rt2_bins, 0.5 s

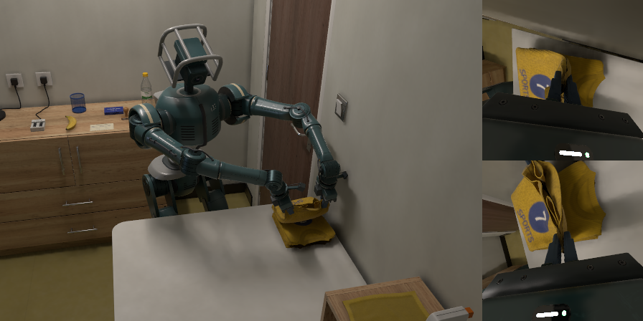R 532 167 922, -4 50 -87, 91 -35 -24, 7. L 565 314 917, -20 18 -96, 91 -33 -25, 7. Base. Camera 1692 -899 2077, -70 50 -51, 56 83 3

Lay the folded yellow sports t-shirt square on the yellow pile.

0 133 127 118 126 123 128 245 132 128 119 125 122 129 240 128 128 128
